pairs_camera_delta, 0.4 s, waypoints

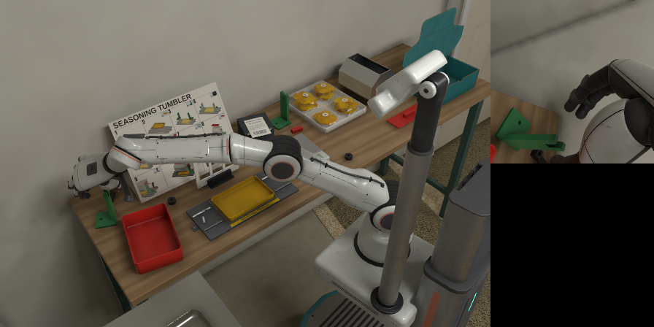R -455 83 1534, -4 30 95, -99 10 -8, 70, tips 21 21 177, 33 112 178, 9 112 178, -14 57 94, -30 56 85. Base. Camera 1218, -7 -75 -66

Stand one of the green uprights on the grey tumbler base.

position x=+0 y=+22 z=+44 rotation rx=+0.0 ry=+0.0 rz=-0.1 grip=-28 thumb thumb_x=+0 thumb_y=+11 thumb_z=+0 index index_x=+0 index_y=-15 index_z=+0 middle middle_x=+0 middle_y=-13 middle_z=+0 ring ring_x=+0 ring_y=+0 ring_z=+0 little little_x=+0 little_y=+0 little_z=+1 | base forward=+0 left=+0 turn_left=+0.0
